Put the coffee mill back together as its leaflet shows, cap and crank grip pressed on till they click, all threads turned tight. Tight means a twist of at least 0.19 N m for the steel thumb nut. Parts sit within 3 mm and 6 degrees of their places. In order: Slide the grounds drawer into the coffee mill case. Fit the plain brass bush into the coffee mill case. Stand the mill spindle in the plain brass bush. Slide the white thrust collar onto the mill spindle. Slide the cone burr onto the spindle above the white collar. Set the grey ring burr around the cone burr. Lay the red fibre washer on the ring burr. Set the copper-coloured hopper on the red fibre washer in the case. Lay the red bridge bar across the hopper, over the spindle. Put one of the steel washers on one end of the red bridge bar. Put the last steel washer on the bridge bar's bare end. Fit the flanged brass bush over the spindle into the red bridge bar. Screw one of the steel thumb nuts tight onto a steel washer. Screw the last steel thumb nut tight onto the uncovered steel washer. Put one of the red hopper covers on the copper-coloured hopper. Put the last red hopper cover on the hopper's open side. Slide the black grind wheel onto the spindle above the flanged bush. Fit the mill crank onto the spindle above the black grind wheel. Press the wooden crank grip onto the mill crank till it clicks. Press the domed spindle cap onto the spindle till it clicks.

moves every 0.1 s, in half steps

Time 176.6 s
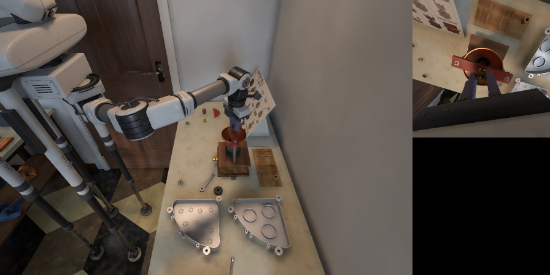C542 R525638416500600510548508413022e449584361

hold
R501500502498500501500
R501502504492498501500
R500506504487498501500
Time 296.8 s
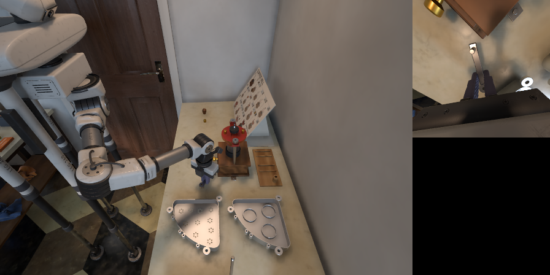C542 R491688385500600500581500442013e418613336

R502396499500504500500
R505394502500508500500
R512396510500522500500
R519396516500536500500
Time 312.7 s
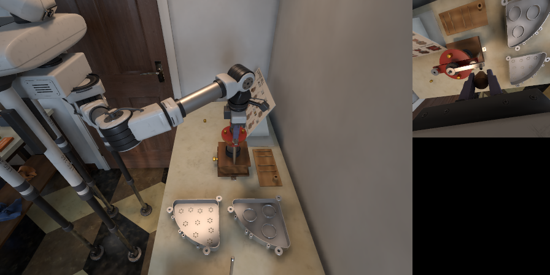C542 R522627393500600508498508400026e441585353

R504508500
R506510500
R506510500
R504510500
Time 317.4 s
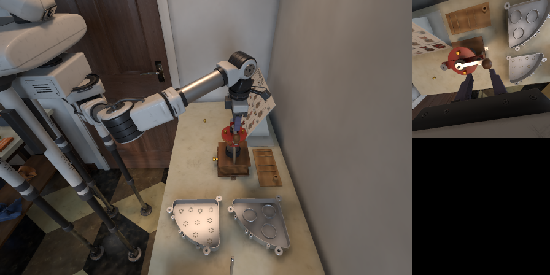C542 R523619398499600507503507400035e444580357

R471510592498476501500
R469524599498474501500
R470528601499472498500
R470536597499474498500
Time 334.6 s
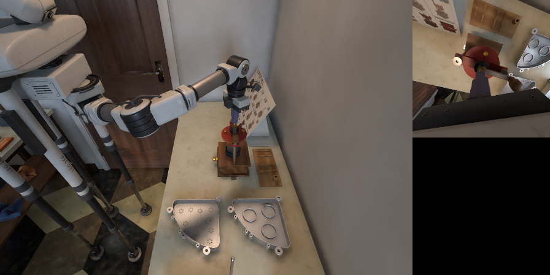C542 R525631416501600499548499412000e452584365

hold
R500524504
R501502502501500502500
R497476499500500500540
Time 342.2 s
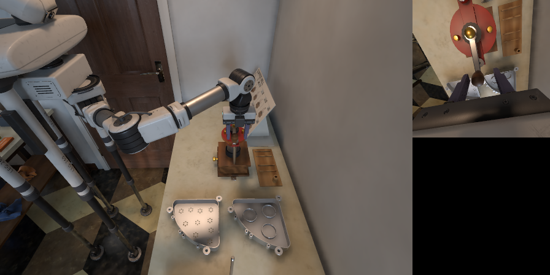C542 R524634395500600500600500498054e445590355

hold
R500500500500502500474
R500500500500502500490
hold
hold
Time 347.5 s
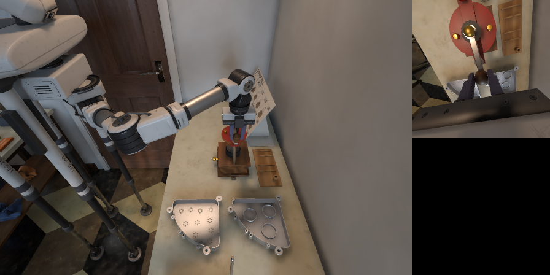C542 R524634394500600500600500498028e444590355

hold
hold
hold
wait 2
R500484500500500500514
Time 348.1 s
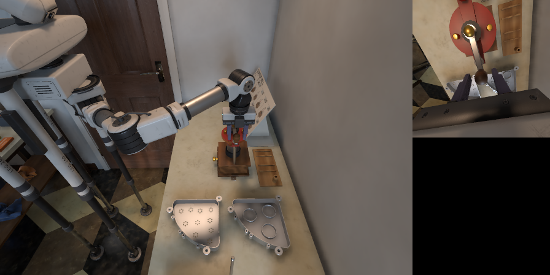C542 R524634394500600500600500498046e444590355

R497464499500500500534
R484438497
R466424496
R437432492
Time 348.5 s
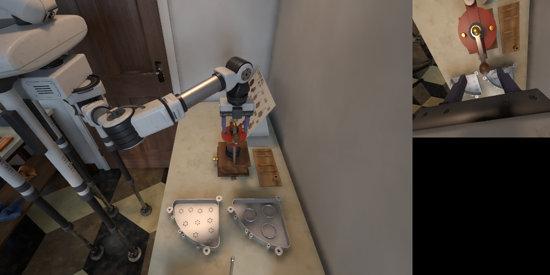C542 R521622394500600500600500498075e442584354

R413448490
R401458488
R407462490
R429472493
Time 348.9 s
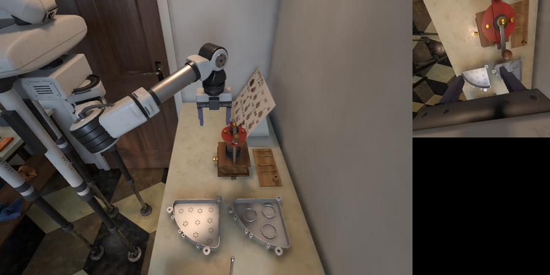C542 R501612392501600500600499498080e427579346

R456482495
R478492498
hold
hold
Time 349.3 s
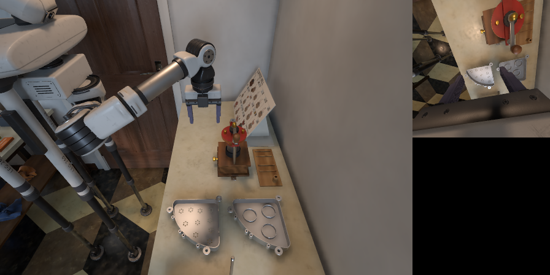C542 R495609391500600500600500498080e423578344

hold
hold
hold
hold
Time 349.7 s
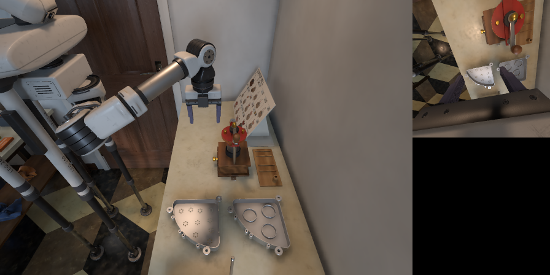C542 R495609391500600500600500498080e423578344

hold
hold
hold
hold
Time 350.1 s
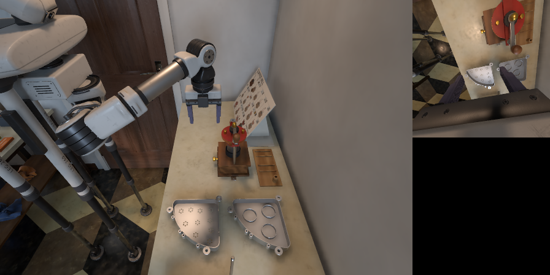C542 R495610391500600500600500498080e423578344

done
